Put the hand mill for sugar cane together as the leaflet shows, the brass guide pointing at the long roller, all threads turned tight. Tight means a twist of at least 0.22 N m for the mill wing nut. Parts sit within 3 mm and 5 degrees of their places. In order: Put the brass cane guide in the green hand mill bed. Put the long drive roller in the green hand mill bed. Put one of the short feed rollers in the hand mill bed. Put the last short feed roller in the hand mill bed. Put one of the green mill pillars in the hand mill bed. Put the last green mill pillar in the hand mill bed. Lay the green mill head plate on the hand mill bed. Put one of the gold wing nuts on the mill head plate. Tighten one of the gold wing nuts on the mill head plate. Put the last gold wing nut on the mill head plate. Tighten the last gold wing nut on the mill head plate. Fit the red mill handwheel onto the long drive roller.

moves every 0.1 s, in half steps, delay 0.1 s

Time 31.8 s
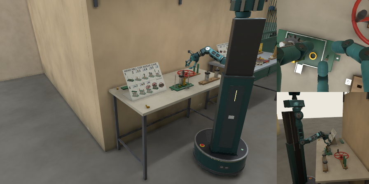C525 R627650733452581533586538533033t500475652i521512652m478513652e714625672

R610520535498542508500
R604518528479538486500
R596516521462534473500
R589516517454534466500
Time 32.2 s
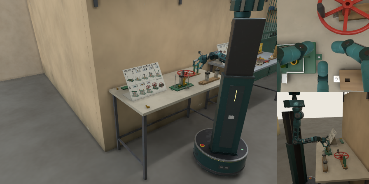C525 R650653741457577546589545508033t500475652i521512652m478513652e720623657

R587514514449534464500
R587514509447534465500
R584520504450532471500
R581530502455530477500
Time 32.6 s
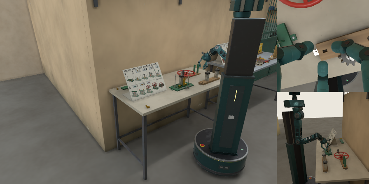C525 R670657743486597521595519474033t500475652i521512652m478513652e714625666

R559540500470522482500
R527550499486510492500
R505542497
hold
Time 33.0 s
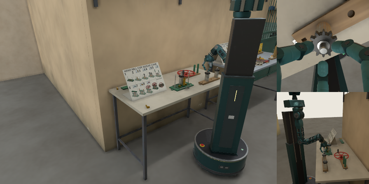C525 R682665742499600500590500457033t500475652i521512652m478513652e712625673

R500504500
hold
hold
hold
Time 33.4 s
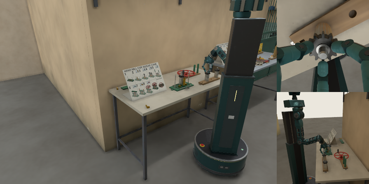C525 R682668742500600500590500457033t500475652i521512652m478513652e712625672

hold
R498500501
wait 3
Rt500504500i496498500m504498500
hold
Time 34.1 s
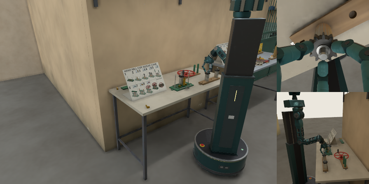C525 R682668743500600500590500457033t500475652i521512652m478512652e712625672

Rt500504500i496498500m504498500
Rt500504500i496498500m504498500
Ri496498500m504498500
Rt500504500i496498500m504498500
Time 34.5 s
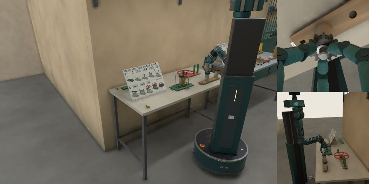C525 R682668742500600500590500457022t500481652i516509652m483510652e712625672

Rt500504500i496498500m504498500
Rt500504500i496498500m504498500
Rt500504501i500500499m504497500
Rt500504501i500500499m500500499
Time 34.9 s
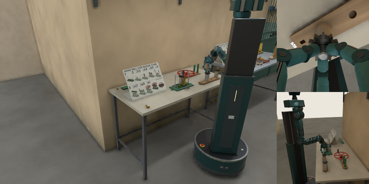C525 R682668742500600500590500457014t500485652i513508653m487508653e712625672

Rt500504498i491495496m508495496
Rt500513492i479488488m519489488
R500500500t500517489i475486484m525486484
hold
R500492500t500517490i475486483m524486483
R500482500m525486483
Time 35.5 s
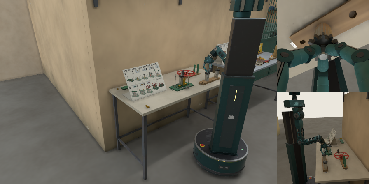C525 R682668742500600500590500457010t500488652i512507652m488507652e712625672

R498470501t500518489i473485481m527485481
R500462500t500521486i470483477m529484477
R500464500t500523485i468482475m532482475
Rm532482474
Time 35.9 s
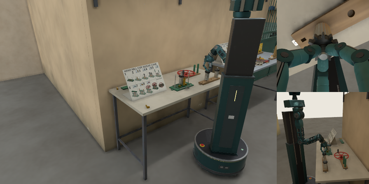C525 R682663742500600500590500457010t500488651i512507652m488507652e712625673

Rt500522486m532482474
R500496500
hold
R481490485497490499500
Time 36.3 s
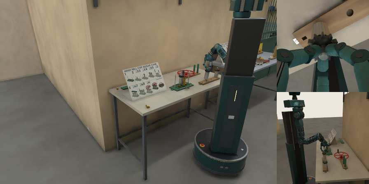C525 R682661742500600500590500457010t500488651i512507652m488507652e712625674

R450484466495474498500
R423480446495462498500
R410478435493456499500
R406480433492452502500
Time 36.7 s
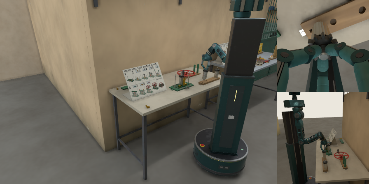C525 R673659736502600497596498473010t500488651i512507652m488507652e711625676

R404482434491452505500
R404486432491452505500
R404486432492452507500i468483474m532483474
R405490431492452507500i468483474m532483474
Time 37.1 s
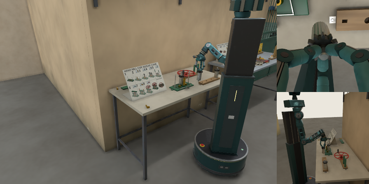C525 R652656721503600492600498508009t500488651i512507652m488507652e707625680

R405492431492454507500i468483474m532483474
R404494432492454507500i468483474m532483474
R400496438495454507500i468483474m532483474
R394502453501456506500i468483474m533483474
